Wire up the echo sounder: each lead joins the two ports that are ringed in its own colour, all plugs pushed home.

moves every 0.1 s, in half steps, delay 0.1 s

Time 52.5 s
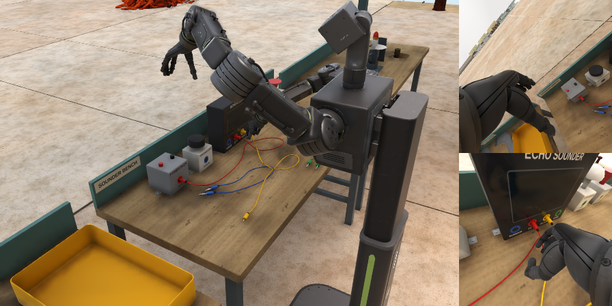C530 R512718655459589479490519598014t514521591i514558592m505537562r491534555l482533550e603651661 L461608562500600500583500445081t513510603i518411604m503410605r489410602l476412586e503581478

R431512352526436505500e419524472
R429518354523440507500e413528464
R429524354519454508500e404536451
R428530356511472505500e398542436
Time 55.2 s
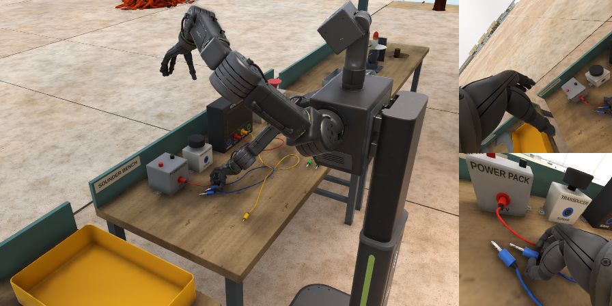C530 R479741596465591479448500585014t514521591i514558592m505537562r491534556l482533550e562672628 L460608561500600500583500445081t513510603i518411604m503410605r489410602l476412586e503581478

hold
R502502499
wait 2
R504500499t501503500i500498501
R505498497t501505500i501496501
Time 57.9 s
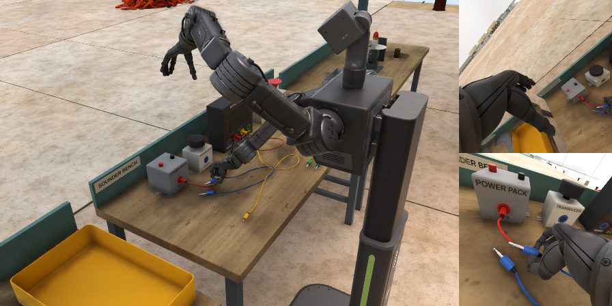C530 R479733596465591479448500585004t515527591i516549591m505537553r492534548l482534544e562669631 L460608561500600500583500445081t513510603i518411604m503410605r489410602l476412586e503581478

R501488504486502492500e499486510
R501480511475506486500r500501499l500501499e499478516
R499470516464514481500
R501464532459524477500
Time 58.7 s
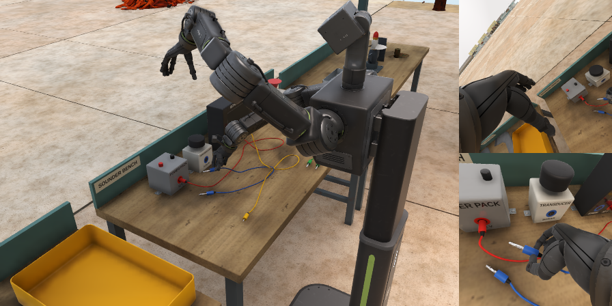C530 R479725606471585456472536589004t515527590i516549591m505538553r492536547l482535542e565664637 L460608561500600500583500445081t513510603i518411604m503410605r489410602l476412586e503581478

R554484641471556493500e568488560
R570496644474554495500e581496557
R582506639478552498500e590500554
R590514633482554499500e594498549
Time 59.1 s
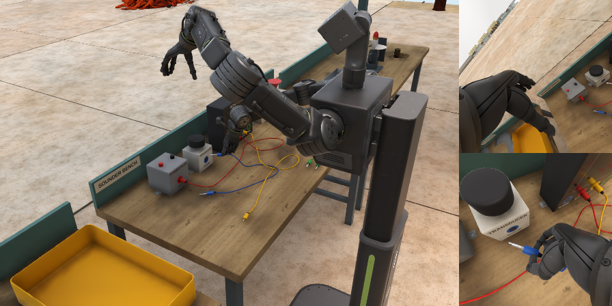C530 R488722629460578453503552585004t515527590i516549591m505538553r492536547l482535542e576661647 L460608562500600500583500445081t513510603i518411604m503410605r489410602l476412586e503581478

R596524628481556501500
R590530618483556501500
R575536606485556502500
R546534584487550502500
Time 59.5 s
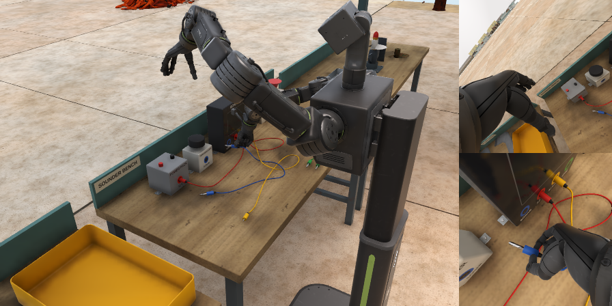C530 R503726651445573460529562573004t515527590i516549591m505538553r492536547l482535542e592662654 L461608562500600500583500445081t513510603i518411604m503410605r489410602l476412586e503581478

R517532561489544503500
R499522537493532502500
R495512517
hold
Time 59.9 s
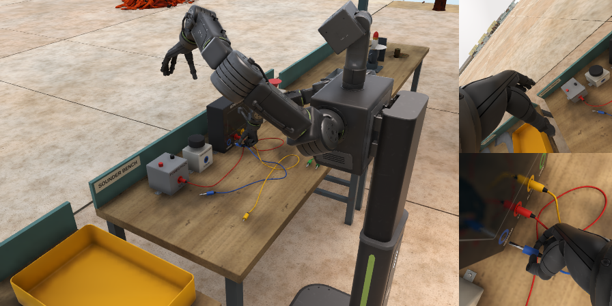C530 R506731662435570470544566560004t515527590i516549591m505538553r492536547l482535542e596664655 L461608562500600500583500445081t513510603i518411604m503410605r489410602l476412586e503581478

R500500500500502500500
hold
hold
R498498501498502499500
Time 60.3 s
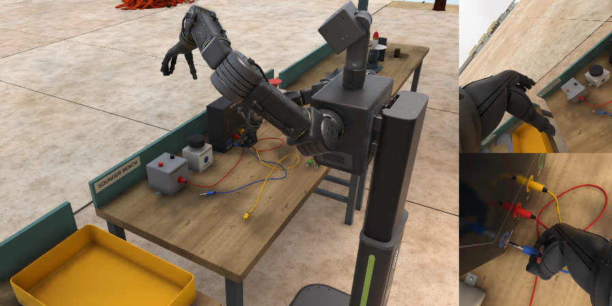C530 R505732663435570471545567559004t515527590i516549591m505538553r492536547l482535542e596665654 L461608562500600500583500445081t513510603i518411604m503410605r489410602l476412586e503581478

R494498505497502497500
R491498508
R491498508
R489498507
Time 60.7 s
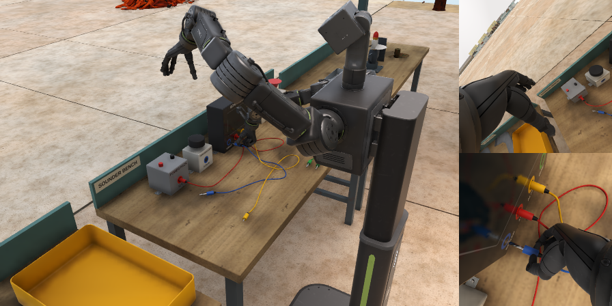C530 R504732664435570471547567558004t515527590i516549591m505538553r492536547l482535542e594665654 L461608562500600500583500445081t513510603i518411604m503410605r489410602l476412586e503581478

R491496508
R493496504
hold
hold
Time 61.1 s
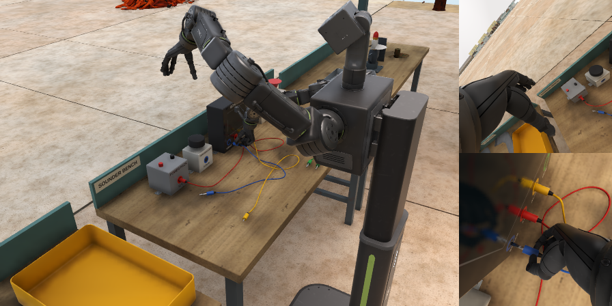C530 R503732665436571471547567558004t515527590i516549591m505538553r492536547l482535542e592665653 L461608562500600500583500445081t513510603i518411604m503410605r489410602l476412586e503581478

hold
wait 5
R498498501t502516492i503485491l500500501
R492498506502502501500t503523485i504479484
R489500507505506504500t503524484i505478483
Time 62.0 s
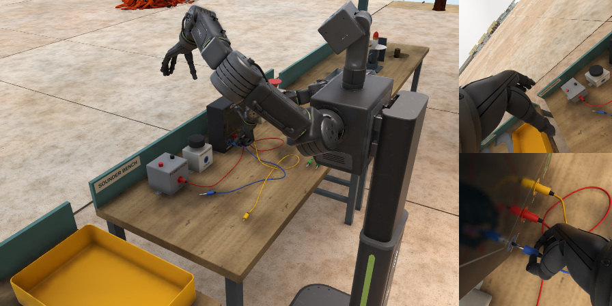C530 R502732665435571471547567558004t515527590i515549592m505538553r492536547l481535543e592665653 L461608562500600500583500445081t513510603i518411604m503410605r489410602l476412586e503581478

R489500507508510509500
R490500505509512511500
R489498507509512513500e498500499
R486498511
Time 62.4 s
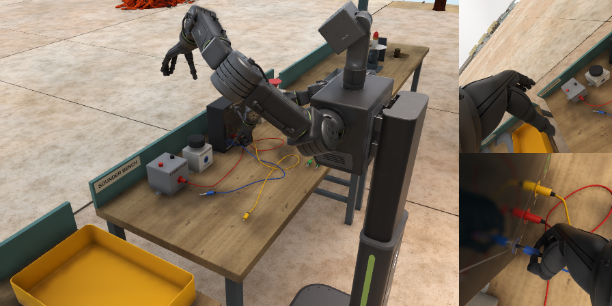C530 R500732666431569477547566558003t513528590i515549592m505538553r492536547l481535543e591665652 L461608561500600500583500445081t513510603i518411604m503410605r489410602l476412586e503581478

R484496512
R482494511501502502500
R480492513
R478494512
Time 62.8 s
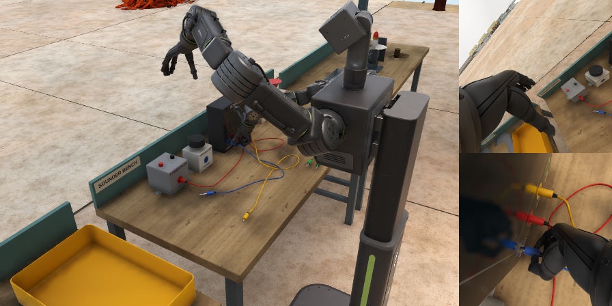C530 R498732668429567480547567558002t511529590i515550592m505538553r492536547l481535543e590665652 L461608561500600500583500445081t513510603i518411604m503410605r489410602l476412586e503581478

R477494514
hold
R490494505
hold
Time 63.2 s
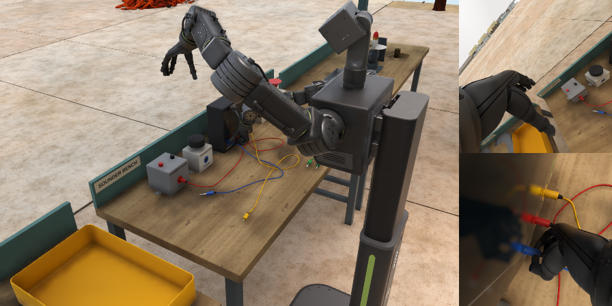C530 R496732669429567480547567558002t511529590i515550592m505538553r492536547l481535543e587665651 L461608562500600500583500445081t513510603i518411604m503410605r489410602l476412586e503581478

hold
hold
R498496499t505517489i504481487
R504496495t502506497i502493496
R506496495t500499500i500500501
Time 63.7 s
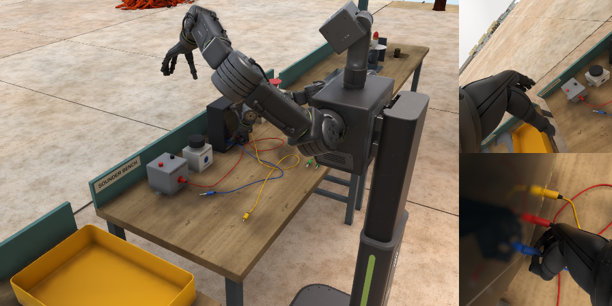C530 R496732669428567481547567558002t511529590i515550593m505538553r492536547l481535543e587665651 L461608562500600500583500445081t513510603i518411604m503410605r489410602l476412586e503581478

R506494493t500499500i500501500
R514488496t499498500i499501500
R525478493502498499500t500498499i500502499
R555460491509494492500t500495500i499505499m500500501r500500501l500500501
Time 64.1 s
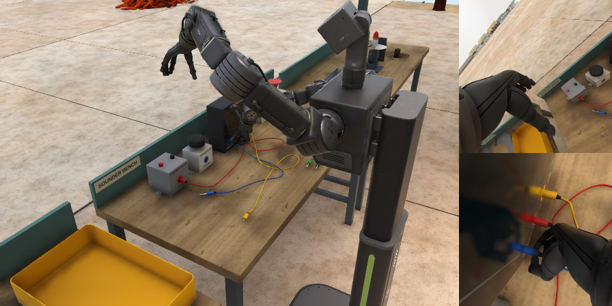C530 R497731669428567481546567558006t511527590i515553593m505538553r492536547l481535543e589665652 L460608562500600500583500445081t513510603i518411604m503410605r489410602l476412586e503581478

R583446489517488486500t502494500i499507498m500499505r500499504l501498502
R607442496522484483500i499505499m500498506r500499503l500499502e585456538
R619444506522484482500t503498500i500502499m500499506r500499505l501499504e594452534
R622450517522484482500t502499501i500499500m500500504e596452526
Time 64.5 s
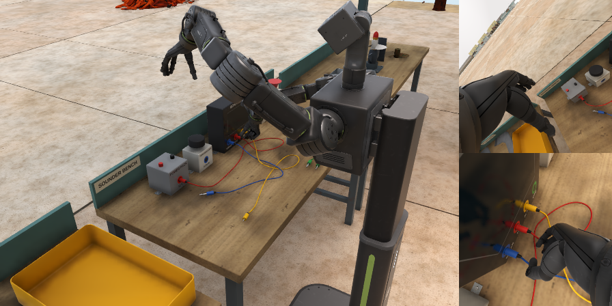C530 R511722668434574483547557567014t512521590i514559592m505536558r492535550l482534545e600660657 L461608562500600500583500445081t513510603i518411604m503410605r489410602l476412586e503581478

R623454522522484483500m500500503r500499504l500500503e599454519
R624456524524484482500m500500502r500500502
R617458520526484483500r500500502l500500501
R584468512519488487500l501499501
